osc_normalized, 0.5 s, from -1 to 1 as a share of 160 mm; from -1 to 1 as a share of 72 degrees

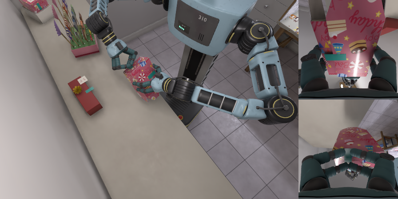R 415 -105 1083, 0 71 -70, -100 0 0, 8, tips 19 -13 108, 19 11 108, -19 6 108, -19 -6 108. L 395 -32 1053, 0 -86 -50, 100 0 0, 111, tips 19 61 130, 19 -67 130, -19 -66 131, -19 61 131. Base. Camera 683 261 1680, -31 -30 -90, -67 75 -2

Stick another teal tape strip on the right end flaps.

[-0.017, -0.012, 0.023, -0.015, 0.002, 0.000, 0.91, 0.000, -0.003, 0.006, 0.000, 0.000, 0.000, 0.000, 0.000, 0.000, 0.000, 0.000, 0.000, 0.000, 0.000, 0.000, 0.000, 0.000, 0.000, -0.72, 0.000, 0.000, 0.000, 0.000, 0.000, 0.000, 0.000, 0.000, 0.000, 0.000, 0.000, 0.000, 0.000, 0.000, 0.000]
